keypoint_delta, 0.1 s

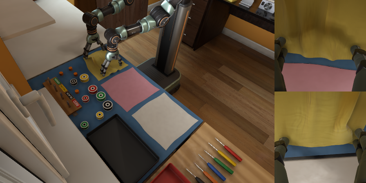R -246 818 1005, 0 100 -6, -74 -4 -68, 126, tips 0 -71 147, 12 73 146, -12 73 147. L -115 817 856, -5 100 0, 73 4 68, 125, tips 0 69 147, 12 -73 147, -12 -73 147. Base. Camera 837, 4 77 63, 100 -5 0

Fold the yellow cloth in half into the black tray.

R503502507498503490498493490t500493498i500501500m500501500 L508502502493503501485493497t500510497i500499500m500500500 B500500500
